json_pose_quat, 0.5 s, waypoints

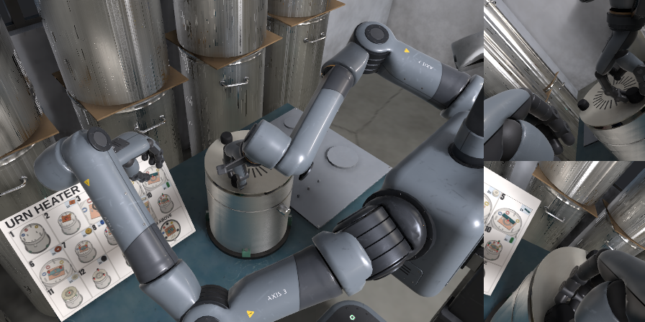R 434 197 292, -1 0 -100, 94 -34 0, 24, tips 17 26 123, 25 66 124, 6 66 125, -14 43 56. L 523 367 373, 10 -33 -94, -26 90 -34, 20, tips 17 -29 123, 25 -65 125, 6 -65 124, -14 -66 121. Base. Camera -51 625 991, 52 -48 -70, -67 -74 0
{"right": {"position": [0.434, 0.197, 0.292], "rotation": [0.001, -0.818, -0.575, 0.002], "gripper": 0.024, "thumb": [0.017, 0.026, 0.123], "index": [0.025, 0.066, 0.124], "middle": [0.006, 0.066, 0.125], "ring": [-0.014, 0.043, 0.056]}, "left": {"position": [0.523, 0.367, 0.373], "rotation": [0.026, -0.140, 0.975, -0.173], "gripper": 0.020, "thumb": [0.017, -0.029, 0.123], "index": [0.025, -0.065, 0.125], "middle": [0.006, -0.065, 0.124], "ring": [-0.014, -0.066, 0.121]}, "base": [0.000, 0.000, 0.000]}

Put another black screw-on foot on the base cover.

{"right": {"position": [0.432, 0.197, 0.290], "rotation": [0.002, -0.598, -0.802, 0.002], "gripper": 0.030, "thumb": [0.017, 0.022, 0.124], "index": [0.025, 0.069, 0.125], "middle": [0.006, 0.070, 0.125], "ring": [-0.013, 0.043, 0.056]}, "left": {"rotation": [0.026, -0.140, 0.974, -0.174], "thumb": [0.017, -0.028, 0.124], "ring": [-0.015, -0.065, 0.121]}}
